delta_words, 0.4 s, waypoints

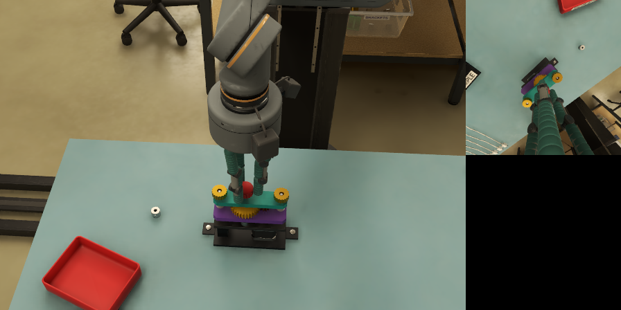R 4 727 556, 0 100 1, -100 0 8, 24. Base. Camera 857, -2 76 65, 100 2 0

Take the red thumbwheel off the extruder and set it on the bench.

R right 6 up 32 near 3 cw 17 close 10
